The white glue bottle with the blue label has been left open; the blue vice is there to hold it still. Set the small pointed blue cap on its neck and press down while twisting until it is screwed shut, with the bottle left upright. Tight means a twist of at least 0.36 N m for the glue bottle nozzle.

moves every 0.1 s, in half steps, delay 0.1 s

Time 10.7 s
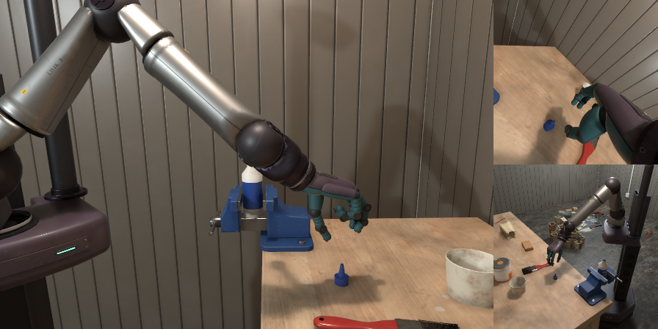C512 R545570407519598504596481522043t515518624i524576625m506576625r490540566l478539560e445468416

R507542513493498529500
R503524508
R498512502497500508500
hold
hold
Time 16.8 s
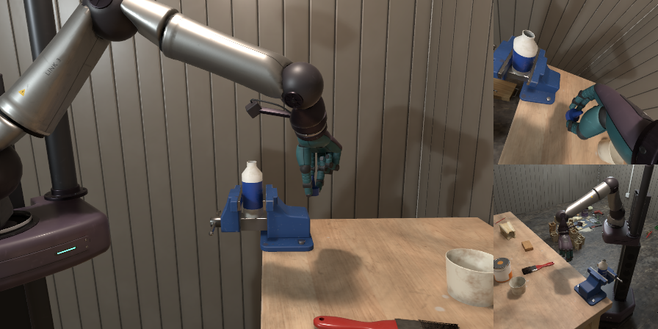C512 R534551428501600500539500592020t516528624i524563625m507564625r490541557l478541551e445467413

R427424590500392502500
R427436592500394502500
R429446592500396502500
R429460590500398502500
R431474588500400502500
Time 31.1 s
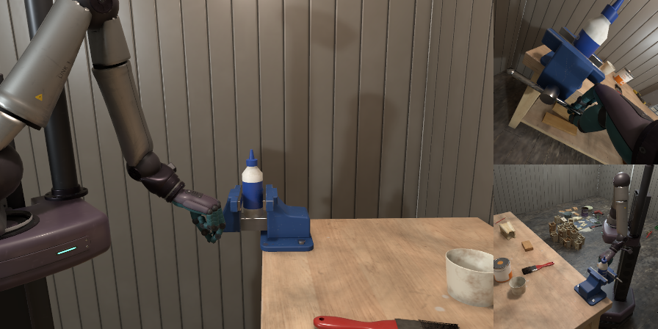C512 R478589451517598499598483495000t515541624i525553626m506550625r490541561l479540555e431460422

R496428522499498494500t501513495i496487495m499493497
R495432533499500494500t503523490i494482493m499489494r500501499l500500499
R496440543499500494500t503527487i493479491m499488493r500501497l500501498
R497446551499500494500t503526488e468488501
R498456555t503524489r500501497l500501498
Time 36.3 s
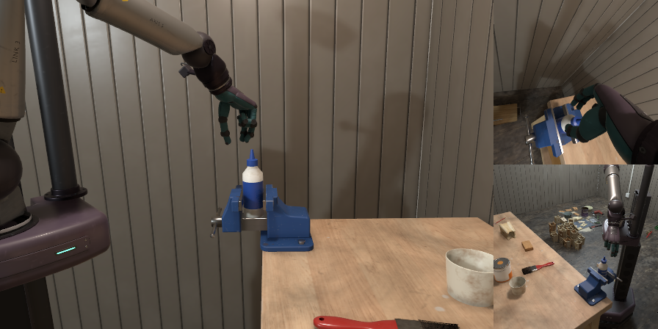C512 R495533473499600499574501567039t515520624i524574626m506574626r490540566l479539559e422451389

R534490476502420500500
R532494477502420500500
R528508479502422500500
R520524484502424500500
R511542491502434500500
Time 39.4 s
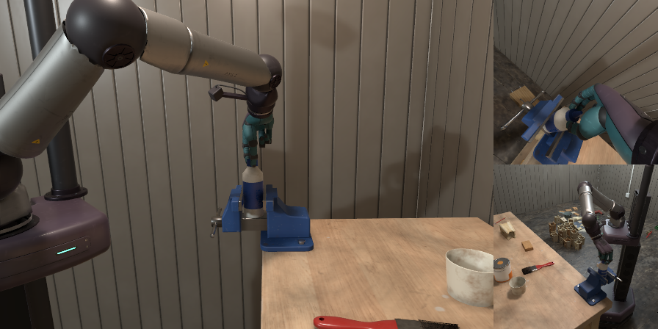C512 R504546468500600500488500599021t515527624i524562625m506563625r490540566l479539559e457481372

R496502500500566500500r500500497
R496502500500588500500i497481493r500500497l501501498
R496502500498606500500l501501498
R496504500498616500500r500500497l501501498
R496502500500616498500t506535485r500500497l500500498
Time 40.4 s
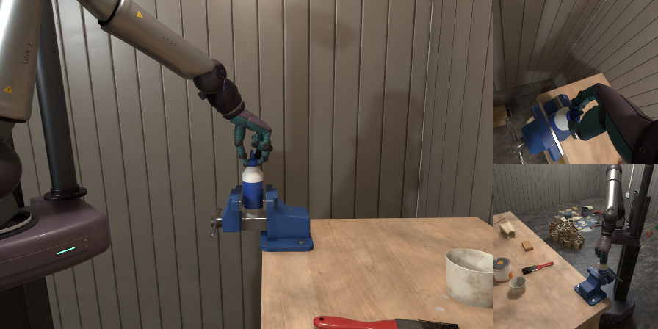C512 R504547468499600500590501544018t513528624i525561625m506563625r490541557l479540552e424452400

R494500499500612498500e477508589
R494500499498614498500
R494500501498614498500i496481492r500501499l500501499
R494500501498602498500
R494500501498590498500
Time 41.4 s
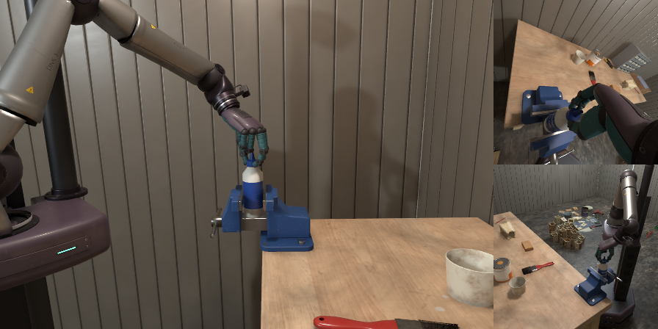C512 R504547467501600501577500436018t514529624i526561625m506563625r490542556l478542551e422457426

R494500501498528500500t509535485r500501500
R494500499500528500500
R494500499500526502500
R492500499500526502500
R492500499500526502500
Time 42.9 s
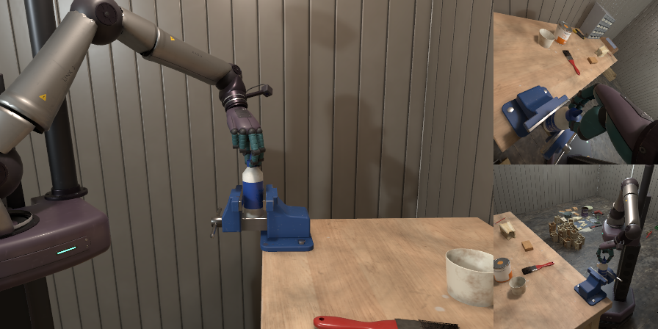C512 R504547467501600500536500407018t511530623i526562625m508564625r490543556l478542551e429465436

R492500501500526502500
R490500501500526502500
R490500501500526502500
R490500501500524502500
R490500501500520502500
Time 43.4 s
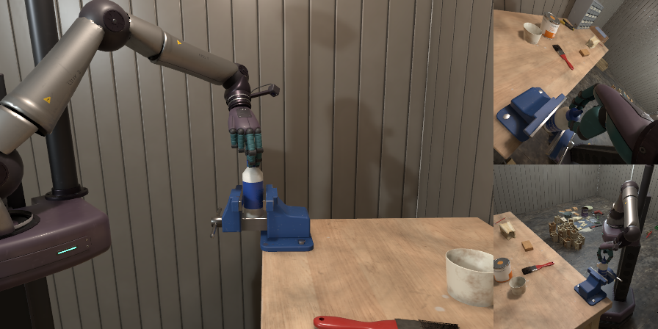C512 R504547467501600500519500402018t512529623i524562625m506563625r490543556l478542551e431468438

Rt517535483m499481491
hold
hold
hold
R490500501500510502500
R490500501500516502500
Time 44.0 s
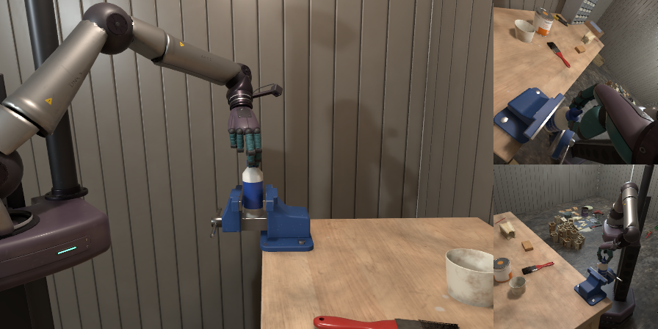C512 R504547467501600500513500401019t513529623i524562626m508563625r490543556l478542551e432470439

R492500501500522502500
R492500503500524502500
hold
hold
R490500501
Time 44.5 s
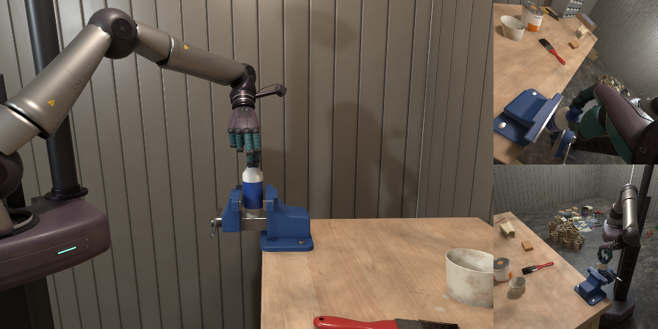C512 R504547467501600500502500400019t512529623i524562625m508563625r490543556l478542551e434472440

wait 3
Rt510519494i498488496m498490496
Rt500501500i500499500m500499500
Rt500498500i500502500m500502500
Rt501496500i499504500m501504500
Rt502491500i500510499m500510499r500499502l500499501
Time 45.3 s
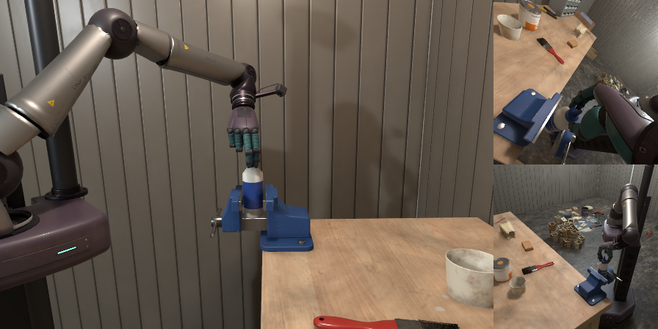C512 R504547467501600500501500400023t511527624i525565626m508565626r490543556l478542551e434472440

Rt503491500i499511499m499509500r500500504l501497503
R498500500t502494501i499509499r500499505l500499504
Rt502499500i499502500r500497505l500499503
Rm499500500r500497504l500499506
Rt501501500r500499504
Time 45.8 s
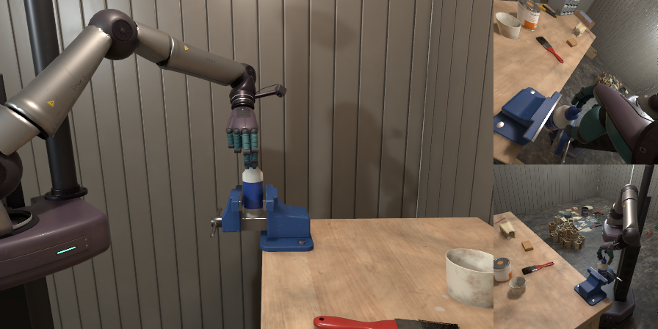C512 R503547468500600500500500400041t514519624i524576625m507574625r490541562l478540555e434473440

Ri500499500
Rr500500502
R498494498r500500502
R498484498r500500501l501500500
R498468498500492500500
R498452498500480500500
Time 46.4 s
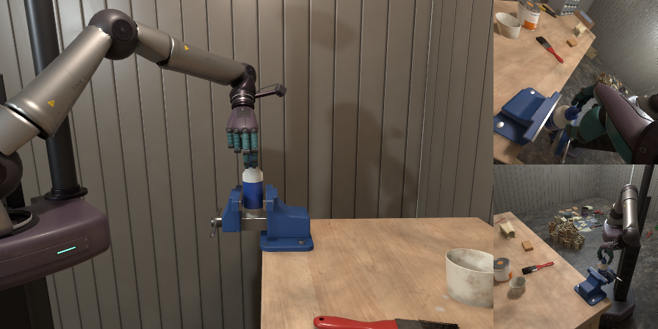C512 R503546468500600500500500400039t515520624i524574625m506574625r490540566l478539559e434473440

R498440498500462500500
R498434498500444500500
R498440498500438500500
R498452498500444500500
R498468498500460500500
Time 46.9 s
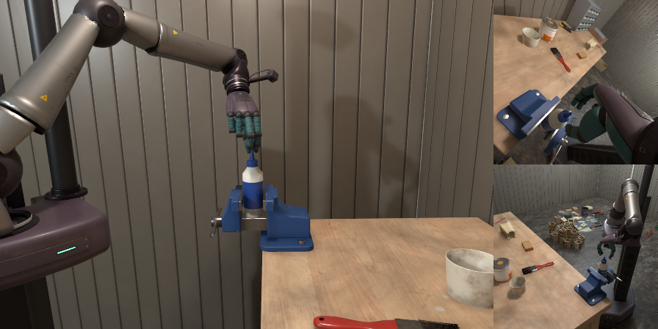C512 R503537468500600500521500402039t515520624i524574625m506574625r490540566l479539559e429465436

hold
R500492498
hold
hold
R498498498
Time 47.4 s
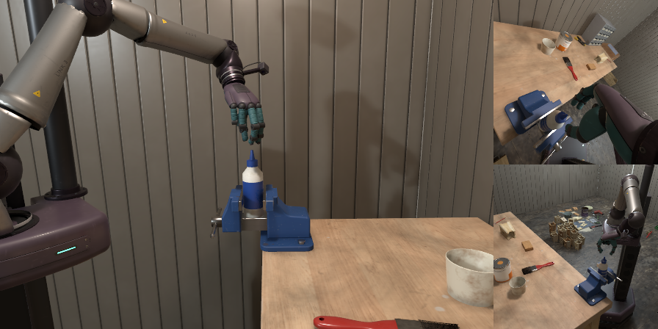C512 R503532468500600500542500409039t515520624i524574625m506574625r490540566l479539559e425462433

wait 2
R491502507500492498500t500504500i500496500m500495500
R480506518498482496500
R462514540495464492500t500504500i500496500m500495500
R446520560493446489500t500504500i500496500m500495500e465480492
R432528579490430485500i500496500m500495500e470478481
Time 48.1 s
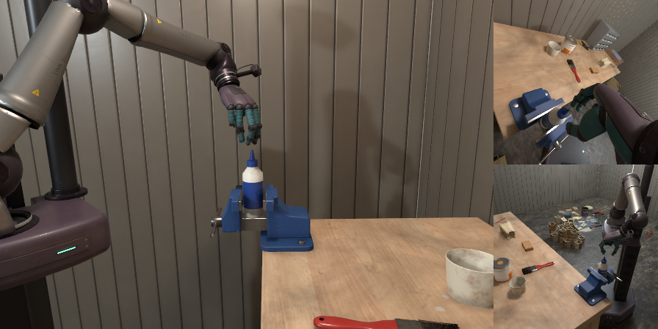C512 R500533471502600499552498415031t515524624i524570625m506569625r490540566l479539559e423461432

R421538591490420483500t500503500i500496500m500495500e478480478
R421554593490416483500t500503500i500496500m500495500e490486481
R427572588490416483500t500504500i500496500m500495500e497496492
R440596579490418485500t500504500i500496500m500495500e513508505
R451618567490422485500t500504500i500496500m500495500e520518522
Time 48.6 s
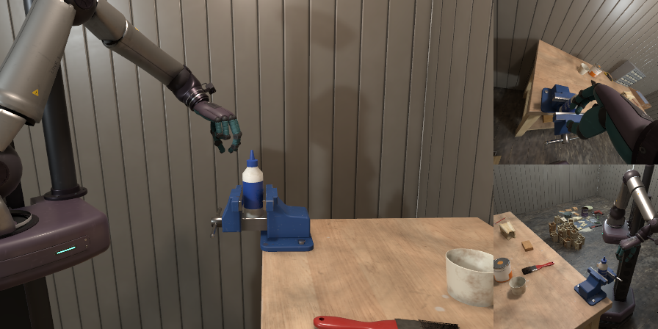C512 R488541487513599496585486448020t515528624i524564625m506562625r490540566l479539559e419457429

R461634554493432487500t500504500i500496500m500495500e528530535
R470640539495444490500t500504500i500495500m500495500e541542542
R478644522497462494500t500504500i500495500m500495500e547554549
R487642507498476496500t500504500i500495500m500495500
R494632497t500504500i500495500
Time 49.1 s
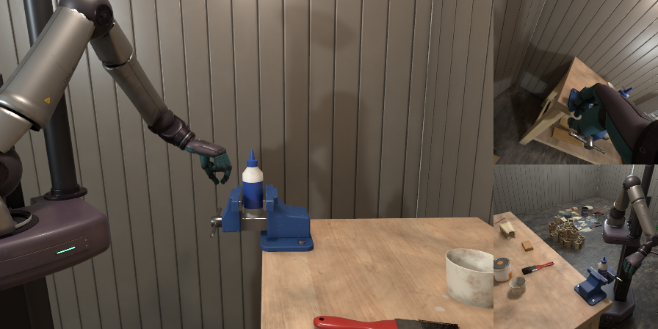C512 R481569498523597498597476492006t515534624i524557625m506553626r490540566l479539559e424463435

R497618492t500504500i500495500
R499590492t500504500i500495500
R499564492t500504500
R499536494t500504500
Rt500503499i499498499m500498499
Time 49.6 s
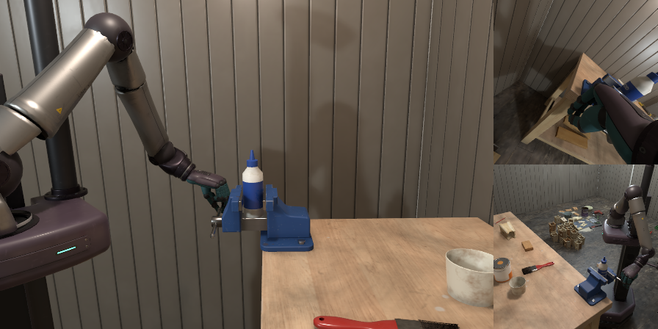C512 R480588497524597498597476496000t515539624i524551626m506551626r490540566l479539559e430473445

Rt501513495i498493497m500493496r500500498l500501499
Rt503524489i496488495m499488493r500500497l500500497
Rt502517493i497492497m499492496l501500497
Rt500507498i499496499m499497499r500500497l501501497
Rt500501500i500498499m499500500r500500497l501501497
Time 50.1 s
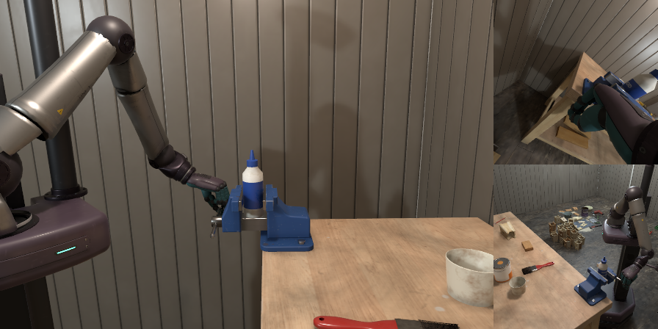C512 R480590497524597499597476496000t515543623i523550625m507548624r490540563l479539557e431475446

Rt500501499i500499499
R502498498r500501498l500500498
Rl499500499
Rl499500500
Ri500498500l500500501
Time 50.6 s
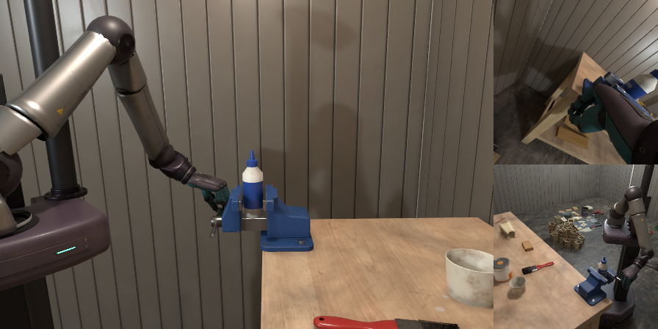C512 R481590497524597499597476496000t515542623i524551625m506549625r490541560l479540554e431475446

Rt500503500
Rr499500501
Ri499498499
R497500494i499498499
R499502486
R497502474
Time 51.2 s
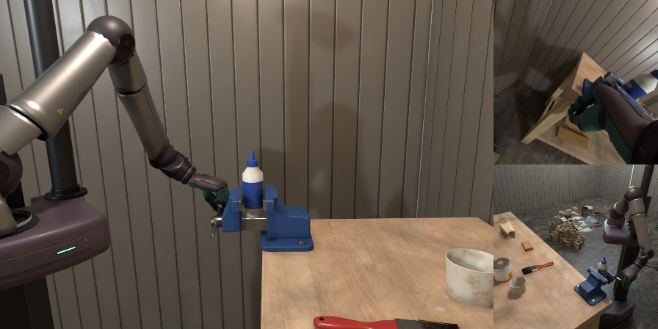C512 R481590497524597499597476496000t515542624i524550625m506550625r490541561l478540555e431475446

R498502456
R496500446
R496494440
R496484446
R498468458
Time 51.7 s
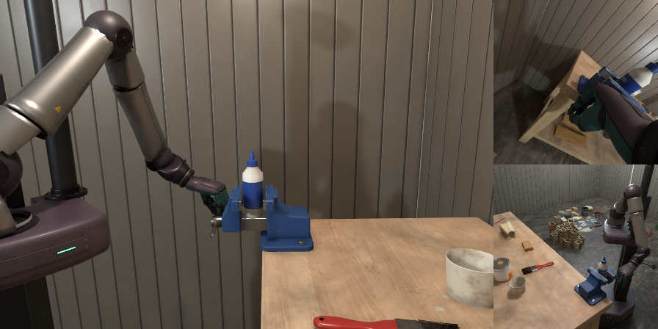C512 R480591491524597499597476496000t515542624i524550625m506550625r490541561l478540555e430472443

R499454470
R498442476i499495498m500497499
R495436474t500507497i498491497m500495498
R495434470t501520491i495484494m499488494
R492438463t503531483i494480491m498482489r500501498l500501499
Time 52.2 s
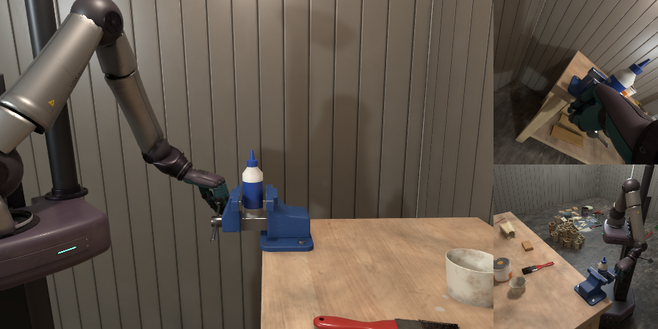C512 R480583484524597499597476496000t516541624i525553626m506551626r490541561l478540555e427465436

R491444455r500501497l500501498
R493452448m498484490
R494460444t504526486m498486490r500501497l500501498
R494470438500500502500l500501498
R495480432
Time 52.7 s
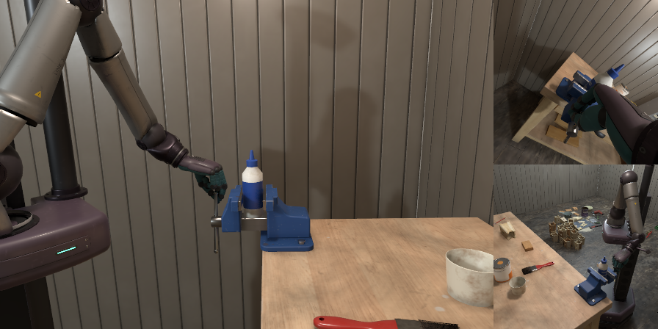C512 R479573476524597499597476496000t515546622i522551626m506548625r490542558l478541553e422457426

R495492430500502504500
R495504430498502504500
R495516432499500506500
R495526434499500506500
R496534440t502518490i498487494m499491494r500501498l500501498
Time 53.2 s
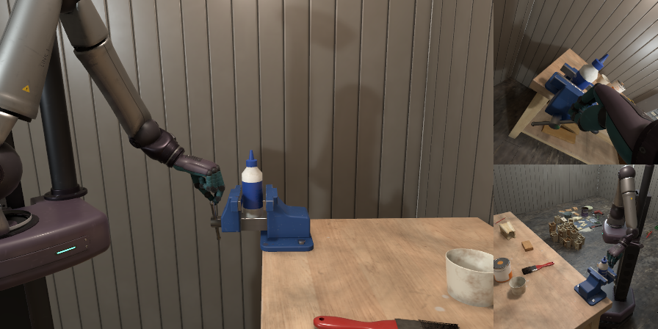C512 R479571464522598499597478496000t515547622i522551626m506548624r490543556l478542551e418453419

R495540448500500504500t501510494i500491496m499495497
R496540460500500504500t500501499i501496499m499499500r500501498
R495540468500500504500t499496500i501499500m499502501
R496534478500500504500r500499502l501499502
R496526484t499497500r500499504l501498504
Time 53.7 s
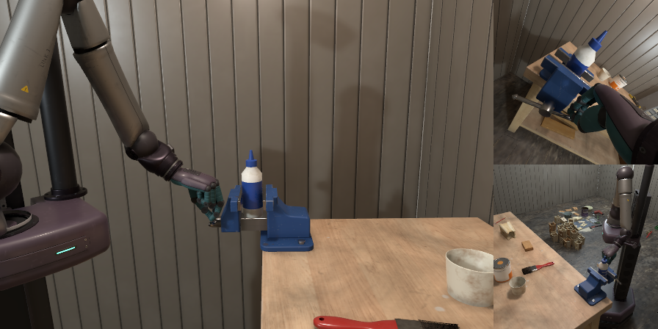C512 R478578454519598499598481496000t516544622i524552626m505549625r490544554l477543549e421454419

R499516488r500499505
Rt499499500r500499503l501499503
R500502496t499500500i500499500r500499502l501499502
Rm500499500
hold
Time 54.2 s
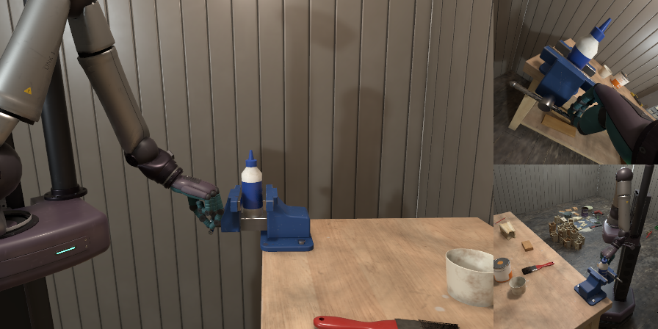C512 R478581452518598500598482496000t515542622i524551626m505550625r490542559l478541554e424455419

Rt499501500i499499499r500500501
hold
Ri499499500
hold
R498502500i500498500
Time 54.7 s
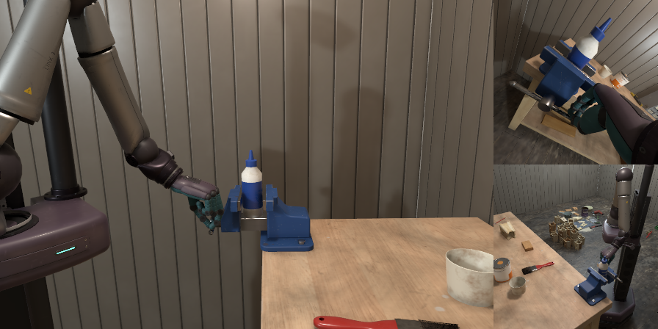C512 R478582452518598499598482496000t515542622i524551626m505550625r490541561l479540554e424455420

Rt499501500
hold
Ri499498499
Rm500499499
hold
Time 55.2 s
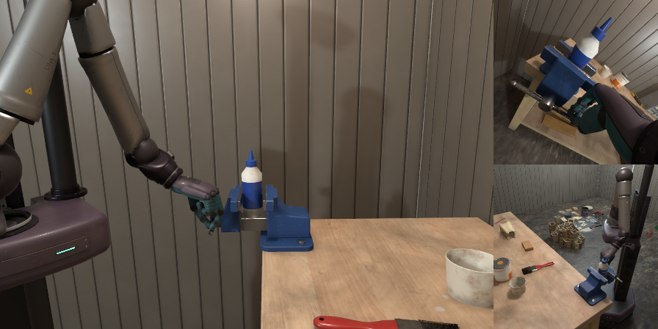C512 R478582453518598499598482496000t514542623i523549625m505550625r490541561l479540554e424455420

R498498498t499502500i501502501
R497490492t499497501i502508502m500505501r500500501l500500501
R497476486t499487501i502515502m501515501r500499503l500500503
R501452472t499480501i501520501m501519501r500499505
R508430457t500482501i500517500m501517500l500500503
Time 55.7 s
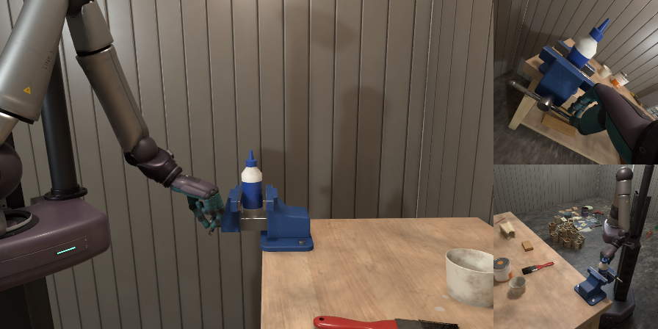C512 R477580452518598499598482496008t513535624i525557627m506559626r490541562l478540556e423455419

R518408442i499514499m500510500
R527394431t501496500i499506499r500500501
R533390430l500499501
R533396432
R529416447
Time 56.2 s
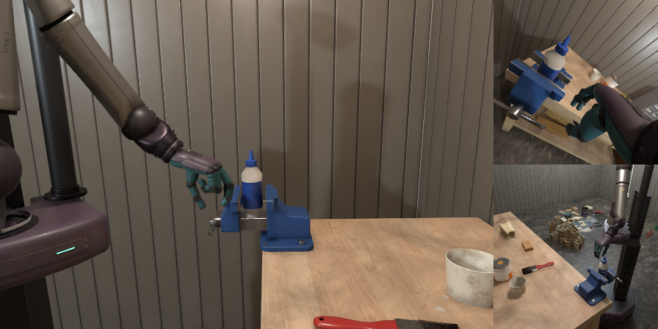C512 R481564442518598499598482496036t514521624i524573626m506572626r490540566l478540559e407447404

R522438462t501500500
R512462477
hold
hold
Rl501500500
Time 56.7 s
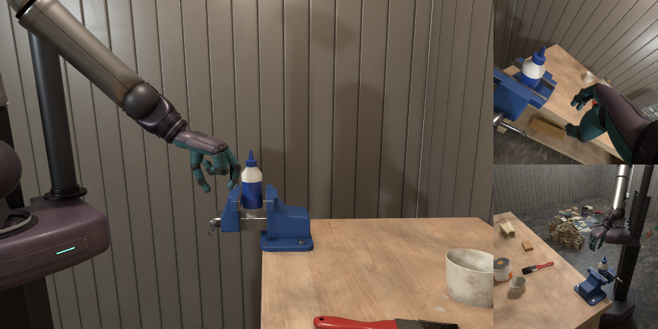C512 R486552434518598500598482496036t515521624i524573626m506572626r490540566l478539559e397444397

hold
hold
hold
hold
hold
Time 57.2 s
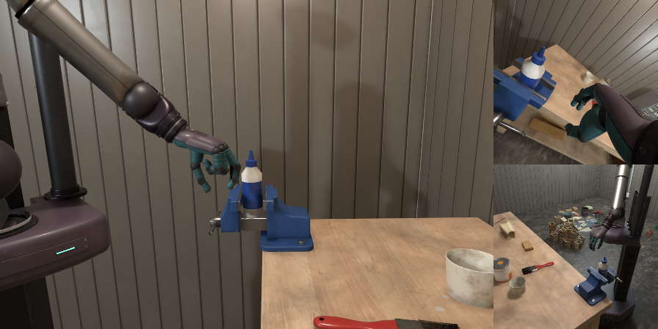C512 R486552434518598500598482496036t515521624i524573626m506572626r490540566l479539559e396444397

hold
hold
hold
hold
hold
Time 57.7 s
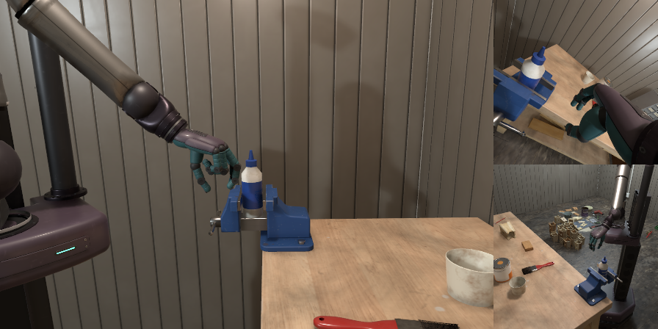C512 R486552434518598500598482496036t515521624i524573626m506572626r490540566l479539559e396444397

done
